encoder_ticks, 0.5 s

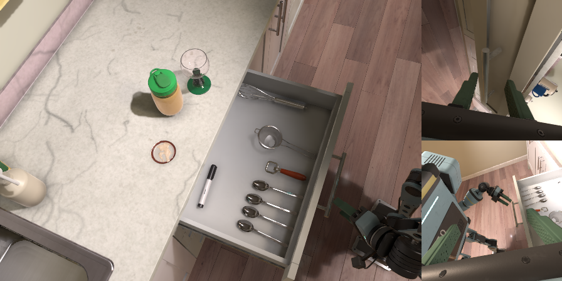R joints 93 26 -37 93 -56 93 -25, 407 -57 492, -35 79 -50, 94 31 -16, 110. L joints -15 -5 32 139 -126 72 54, 307 311 79, 76 -32 -56, 59 -3 81, 45. Torso joints 487. Camera 397 670 1055, 31 -31 -90, -82 -57 -9
3105,2345,1625,3103,1415,3108,1768,110,1874,1996,2417,3631,614,2865,2659,45,487

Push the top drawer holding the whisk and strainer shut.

3105,2345,1625,3104,1415,3108,1768,110,1920,1995,2328,3554,548,2816,2770,45,487
